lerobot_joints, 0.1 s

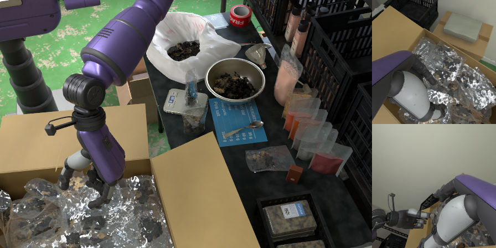R joints 34 14 -18 134 -142 69 -80, 687 -14 1224, 15 99 -6, 98 -16 -14, 168, tips 26 -18 216, 37 182 218, 7 183 219, -22 184 213, -49 181 180. L joints -55 144 59 92 -82 61 -65, 888 230 1065, 4 -59 -81, -58 -68 46, 46, tips 27 -32 218, 27 -133 220, 11 -76 130, -18 -70 116, -37 -69 104. Torso joints 413. Camera 1551 390 2194, -59 15 -79, 25 97 0
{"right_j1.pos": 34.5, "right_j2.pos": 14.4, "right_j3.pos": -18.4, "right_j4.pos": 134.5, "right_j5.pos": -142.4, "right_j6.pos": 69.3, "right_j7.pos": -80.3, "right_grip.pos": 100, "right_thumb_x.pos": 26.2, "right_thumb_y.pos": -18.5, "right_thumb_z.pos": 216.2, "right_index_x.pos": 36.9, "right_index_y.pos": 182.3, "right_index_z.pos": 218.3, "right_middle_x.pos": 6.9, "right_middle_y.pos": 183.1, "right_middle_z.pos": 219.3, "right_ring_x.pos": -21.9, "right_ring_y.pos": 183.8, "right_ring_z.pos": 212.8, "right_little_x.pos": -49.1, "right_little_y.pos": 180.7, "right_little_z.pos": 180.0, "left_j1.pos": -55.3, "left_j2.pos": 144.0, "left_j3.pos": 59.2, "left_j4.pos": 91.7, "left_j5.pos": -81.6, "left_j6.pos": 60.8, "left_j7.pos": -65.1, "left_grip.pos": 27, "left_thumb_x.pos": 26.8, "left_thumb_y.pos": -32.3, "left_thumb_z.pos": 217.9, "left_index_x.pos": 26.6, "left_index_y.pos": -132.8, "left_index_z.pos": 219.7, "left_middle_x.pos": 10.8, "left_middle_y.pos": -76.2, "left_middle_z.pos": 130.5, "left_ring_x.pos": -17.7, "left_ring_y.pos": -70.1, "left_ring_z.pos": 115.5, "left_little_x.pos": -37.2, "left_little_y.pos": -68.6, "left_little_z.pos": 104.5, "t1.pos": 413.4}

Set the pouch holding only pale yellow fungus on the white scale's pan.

{"right_j1.pos": 34.5, "right_j2.pos": 14.4, "right_j3.pos": -18.4, "right_j4.pos": 134.4, "right_j5.pos": -142.2, "right_j6.pos": 69.1, "right_j7.pos": -80.4, "right_grip.pos": 100, "right_thumb_x.pos": 26.1, "right_thumb_y.pos": -18.5, "right_thumb_z.pos": 216.2, "right_index_x.pos": 36.9, "right_index_y.pos": 182.3, "right_index_z.pos": 218.3, "right_middle_x.pos": 6.9, "right_middle_y.pos": 183.1, "right_middle_z.pos": 219.3, "right_ring_x.pos": -22.0, "right_ring_y.pos": 183.8, "right_ring_z.pos": 212.8, "right_little_x.pos": -49.1, "right_little_y.pos": 180.7, "right_little_z.pos": 180.0, "left_j1.pos": -60.4, "left_j2.pos": 145.5, "left_j3.pos": 64.1, "left_j4.pos": 88.0, "left_j5.pos": -83.6, "left_j6.pos": 62.6, "left_j7.pos": -68.2, "left_grip.pos": 23, "left_thumb_x.pos": 26.8, "left_thumb_y.pos": -36.3, "left_thumb_z.pos": 217.9, "left_index_x.pos": 26.6, "left_index_y.pos": -126.8, "left_index_z.pos": 219.8, "left_middle_x.pos": 10.8, "left_middle_y.pos": -76.2, "left_middle_z.pos": 130.9, "left_ring_x.pos": -18.1, "left_ring_y.pos": -70.2, "left_ring_z.pos": 115.5, "left_little_x.pos": -36.6, "left_little_y.pos": -68.6, "left_little_z.pos": 104.5, "t1.pos": 413.1}
